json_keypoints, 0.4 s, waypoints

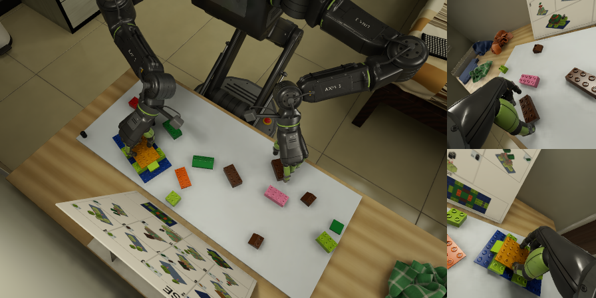R 587 59 55, 1 0 -100, 96 -28 0, 21, tips 15 23 124, 15 73 125, 6 45 64, -10 42 57, -22 41 51. L 387 418 48, 0 1 -100, -64 -77 0, 51, tips 15 -2 124, 15 -92 126, 6 -44 74, -10 -40 66, -21 -39 60. Base. Camera 808 480 877, -39 -25 -89, -58 81 3
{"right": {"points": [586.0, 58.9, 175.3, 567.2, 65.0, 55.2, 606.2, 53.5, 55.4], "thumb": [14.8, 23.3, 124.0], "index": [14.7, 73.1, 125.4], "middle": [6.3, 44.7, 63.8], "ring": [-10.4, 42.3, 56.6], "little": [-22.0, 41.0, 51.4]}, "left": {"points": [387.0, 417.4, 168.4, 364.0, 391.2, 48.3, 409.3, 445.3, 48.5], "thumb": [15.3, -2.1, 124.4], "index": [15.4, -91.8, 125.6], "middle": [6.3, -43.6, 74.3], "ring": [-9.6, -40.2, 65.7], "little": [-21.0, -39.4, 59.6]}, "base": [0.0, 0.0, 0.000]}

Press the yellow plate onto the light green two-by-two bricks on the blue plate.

{"right": {"points": [586.5, 60.6, 193.8, 548.8, 71.5, 73.7, 624.7, 49.1, 74.0], "thumb": [15.0, -4.1, 124.2], "index": [14.9, 97.6, 125.2], "middle": [6.3, 43.6, 74.5], "ring": [-10.4, 41.2, 62.3], "little": [-20.9, 39.5, 57.5]}, "left": {"points": [387.2, 418.6, 150.1, 367.2, 395.9, 30.0, 406.6, 443.0, 30.2], "thumb": [15.2, -9.4, 124.4], "index": [15.1, -85.8, 125.6], "middle": [6.6, -43.4, 73.6], "ring": [-9.6, -40.1, 65.6], "little": [-20.8, -39.4, 59.7]}, "base": [0.1, 0.0, 0.000]}
